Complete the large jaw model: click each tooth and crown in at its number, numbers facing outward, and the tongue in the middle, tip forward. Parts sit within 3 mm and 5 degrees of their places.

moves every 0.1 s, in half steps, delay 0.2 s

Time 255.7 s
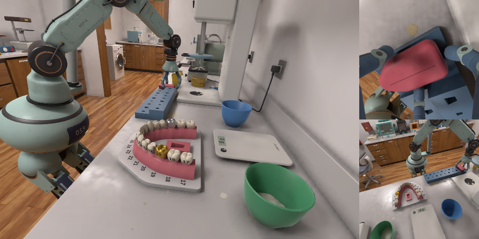C526 R491575514498600500539501408076t500454647i540523646m460523647e435468466

hold
Rt500505500i496498500m504498500
Rt500505500i496498500m504497500
Rt500505500i496498500m504497500
Rt500504499i495497499m505497499
Rt500514496i482490495m518489494
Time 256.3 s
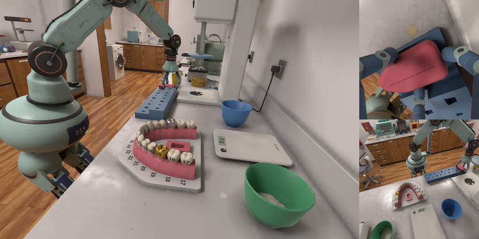C526 R491575514498600500539501408067t500459647i536521646m464521647e435468466

Rt500524492i471483488m530483488
Rt500527491i468481486m533481485
Rt500526491i469482486
hold
Rm531480485
hold
R500498500
R500490500
R500480500
R500470500
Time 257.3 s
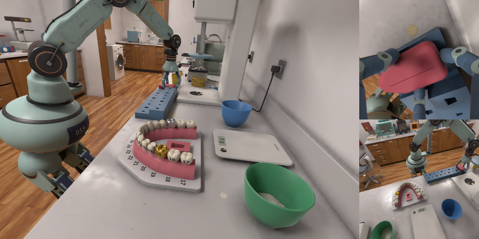C526 R491575514498600500539501408061t500462646i533519646m466520646e435468466

R500462500
R500454500
R499448496
R489442478
R475442456
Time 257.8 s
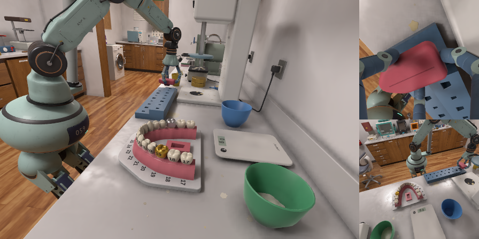C526 R491565514498600500539501408061t500462646i533519646m466520646e432465464

R462458429
R454476407
R450490390
R450498382
R456500379
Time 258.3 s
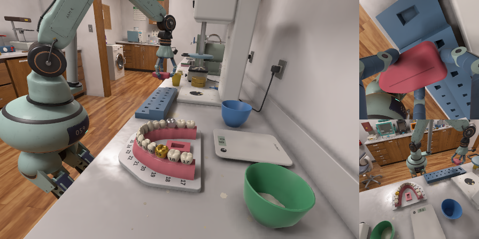C526 R482554497498600500539501408061t500462646i533519646m466520646e422453453

R463500378i469483486m531479486
R469500379
R476500381
R484500381
R491500380497498500500
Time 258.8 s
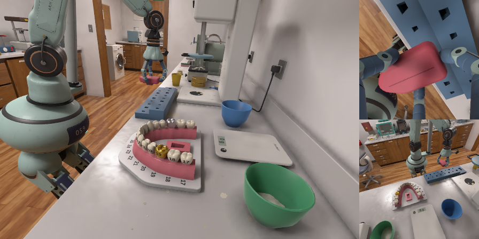C526 R472554468498600501539502408061t500462646i533519646m466520646e407444437

R499500379
R506500381
R514500385
R521500384
R528500383
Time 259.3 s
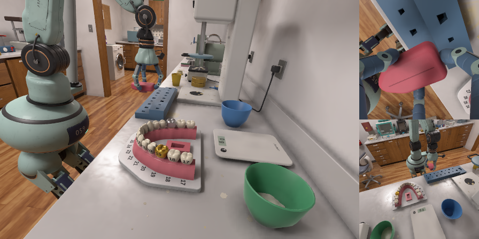C526 R470554433498600501540502408061t500462646i533519646m466520646e400441430

R535500385
R544500385
R550502387
R558502386
R563500387497498500500
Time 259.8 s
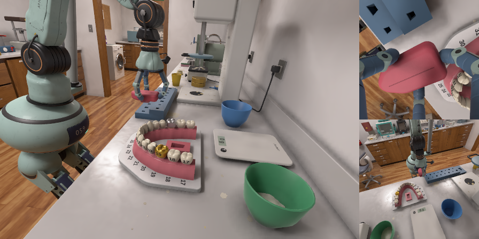C526 R479554402498600501540502408061t500462646i533519646m466520646e408444425

R572500387
R579502392
R578506401
R573512413
R562522431
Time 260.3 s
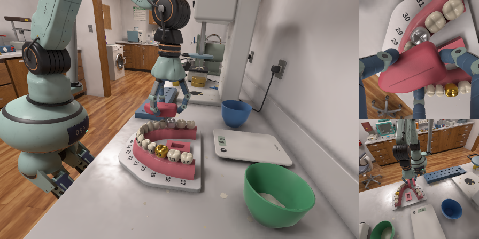C526 R497554373497600501541502409061t500462646i532519646m466520646e426455411

R546526449
R526518475
R509506492
hold
R500500500499500498500
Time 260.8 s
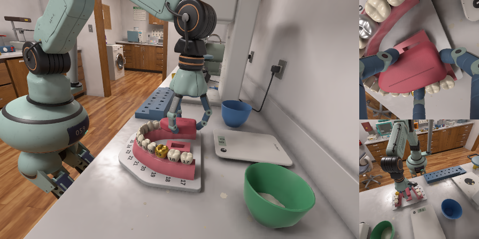C526 R509558359498600501541502409061t500462646i532519646m466520646e438469401

hold
hold
R503512503
R502528506498498501500
R502538506i471482486
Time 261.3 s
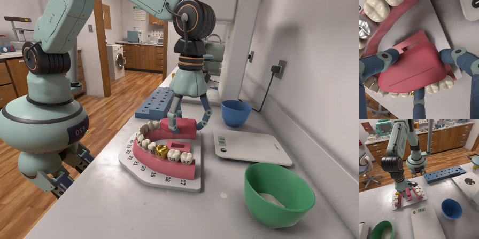C526 R509558359498600500541501409061t500462646i532519646m466520646e438469401

R501538502
R500532500
R500526500
R500520500
R500518500
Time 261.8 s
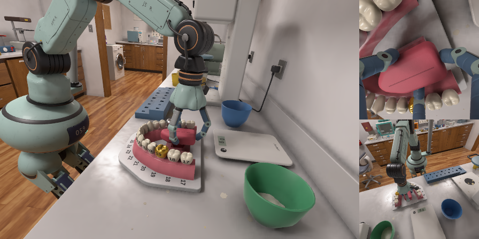C526 R509568360498600499541500409061t500462646i533519646m466520646e440472400

R500518500
R498522501
R498524501499500498500
R498528501499500496500
R499528498i470482487m532481486
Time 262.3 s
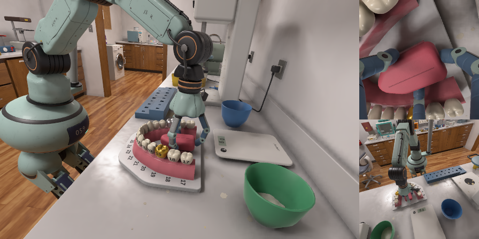C526 R509572360498600499541500409061t500462646i532519646m466520646e442473400

R499522498
R499510498501500504500
R499500498
R498494501500500503500
R498492501
